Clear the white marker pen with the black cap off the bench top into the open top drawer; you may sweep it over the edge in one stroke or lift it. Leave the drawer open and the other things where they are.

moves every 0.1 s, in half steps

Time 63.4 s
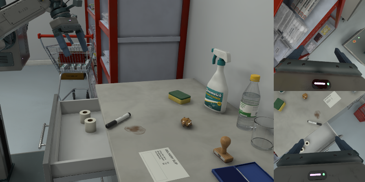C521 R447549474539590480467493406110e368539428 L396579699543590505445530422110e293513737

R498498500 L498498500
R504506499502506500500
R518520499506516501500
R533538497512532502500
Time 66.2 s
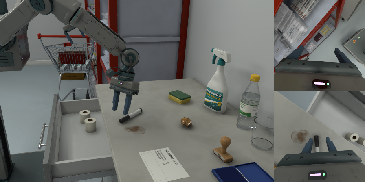C521 R486606469485597481420500561046e420500479 L396579699543590505445530422110e293513737

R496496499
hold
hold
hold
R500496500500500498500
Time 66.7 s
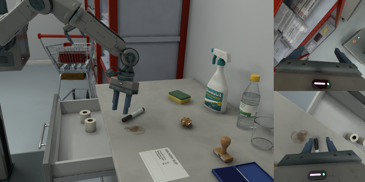C521 R486606469485597481420500561046e420500478 L396579699543590505445530422110e293513737

R515496510503500496500
R531498523505500495500
R553502539509502491500
R565508549512502490500
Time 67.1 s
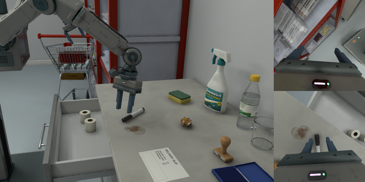C521 R489606472487598483421500561046e422501481 L396579699543590505445530422110e293513737

R556528541512502490500
R538546528509500491500
R517554511
R504548501
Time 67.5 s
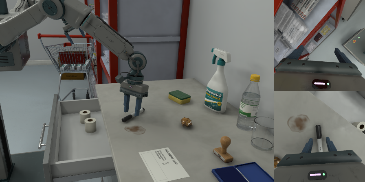C521 R497613477492599489421500561046e427505487 L396579699543590504445530422110e293513737

R498532498
hold
R498504500
hold
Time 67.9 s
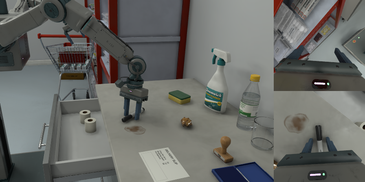C521 R497616477492599489421500561046e428508487 L396579699543590505445530422110e293513737

hold
hold
R498498500500500500463
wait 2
R498496500
hold
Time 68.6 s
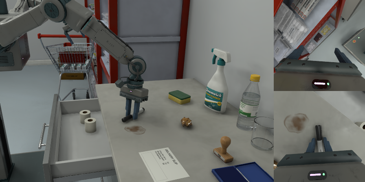C521 R497616477492599489421500561018e428508487 L396579699543590505445530422110e293513737

hold
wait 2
R498496500
R496482499
R494466499
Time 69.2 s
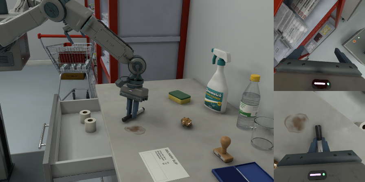C521 R497615477492599489421500561017e428508487 L396579699543590505445530422110e293513737

R488448498
R480438497
R470438495
R464448494
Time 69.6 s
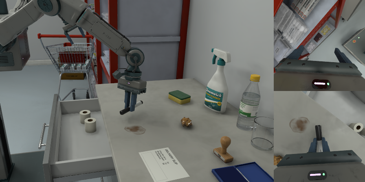C521 R495608477492599489421501561017e424502484 L396579699543590505445530422110e293513737

R472466496
R482482497
R492492499
hold
